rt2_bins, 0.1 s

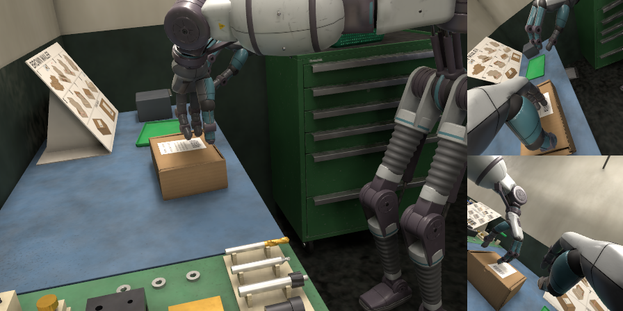R 663 -79 1024, 70 13 -70, 69 14 71, 19, tips 21 38 153, 30 78 154, 6 78 154. L 767 112 958, 0 14 -99, -3 99 14, 69, tips 22 -13 153, 30 -102 155, 6 -103 155. Base. Camera 1034 920 1243, -36 -85 -38, -91 41 -9

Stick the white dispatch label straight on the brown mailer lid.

0 128 128 128 128 128 128 213 128 128 128 128 128 128 128 128 128 128 129 121 128 128 128 108 128 128 128 128 128 128 128 128 128 128 128 128
